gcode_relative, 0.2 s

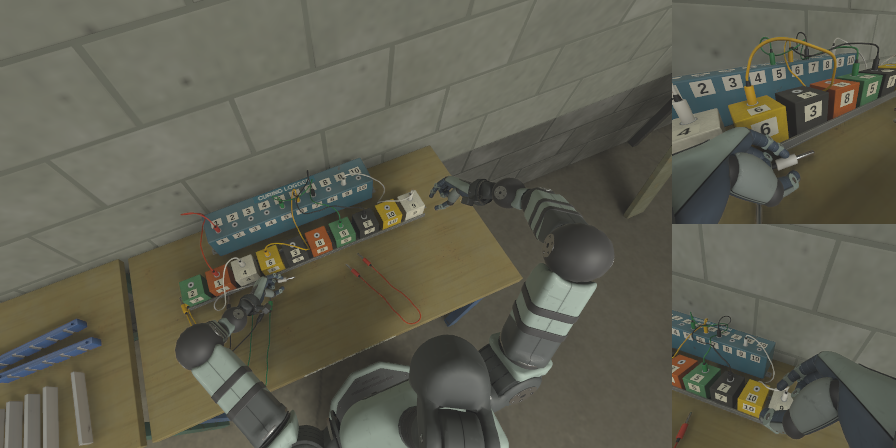R 505 -306 1074, 7 57 -82, 99 -14 -1, 15, tips 13 20 104, 12 59 106, 6 36 62, -8 34 55. L 530 183 818, -6 -68 -73, -99 12 -3, 7, tips 14 -35 101, 15 -70 106, 6 -38 54, -9 -36 48. Base. Camera 119 78 1915, 45 -11 -89, -36 -93 -6

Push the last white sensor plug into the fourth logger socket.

T1 G91 G1 X0.0 Y0.0 Z0.0 A0.0 B0.0 C0.0 S15.1
T2 G91 G1 X0.0 Y0.0 Z0.0 A0.0 B0.0 C0.0 S0.0
T2 M100 (thumb) 0.0 -0.7 -1.0
